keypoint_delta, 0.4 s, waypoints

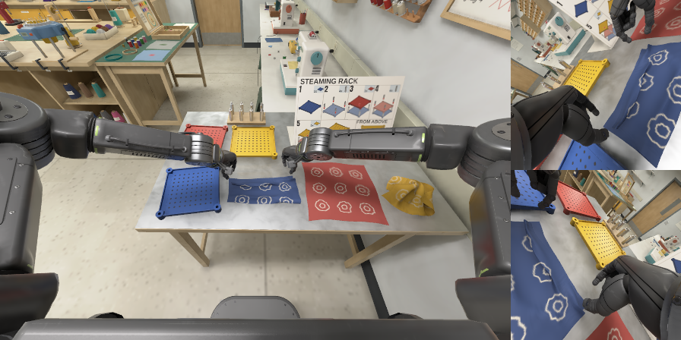R 118 492 420, 2 100 -4, -42 4 91, 16, tips 13 20 104, 13 59 105, 5 37 62, -8 34 55, -18 33 50. L -89 492 397, -1 100 -5, -42 -5 -91, 16, tips 12 -20 104, 12 -59 105, 5 -36 62, -8 -33 55, -18 -33 50. Base. Head 0 50. Camera 567, 0 77 64, 100 0 0

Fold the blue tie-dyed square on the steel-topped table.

R482488493507501513485498510t500499500i500500500m500500500r500500500l501500499 L489488482498501520508498503t500500500i500500500m500500499r500500500l501500499 B500500500
